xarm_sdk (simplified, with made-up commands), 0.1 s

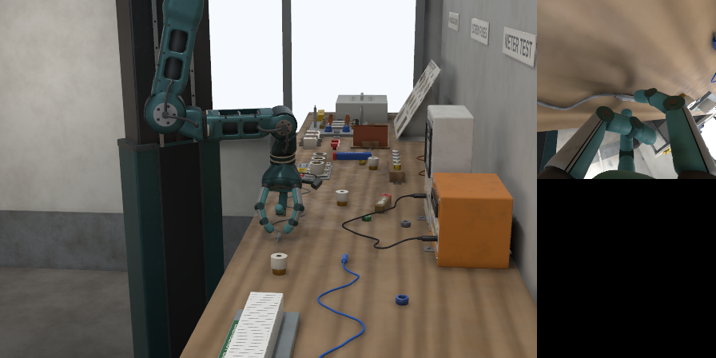R 191 118 874, 37 -33 -87, 65 -58 50, 32, tips 0 30 107, 19 11 152, -19 11 152. Base. Camera 1477 -752 1398, -81 53 -25, 55 83 -2
arm.set_servo_cartesian([190.7, 118.3, 874.5, 150.2, 0.2, 48.0])
arm.set_gripper_position(186)
arm.move_thumb(0.0, 29.8, 106.6)
arm.move_index(18.8, 10.9, 152.1)
arm.move_middle(-18.9, 10.9, 152.4)
base.move(0.0, 0.0, 0.0)

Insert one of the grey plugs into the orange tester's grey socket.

arm.set_servo_cartesian([190.7, 118.3, 863.4, 150.1, 0.1, 48.0])
arm.set_gripper_position(183)
arm.move_thumb(0.0, 29.7, 106.7)
arm.move_index(18.7, 10.9, 152.1)
arm.move_middle(-18.4, 10.8, 152.1)
base.move(0.1, 0.0, 0.0)
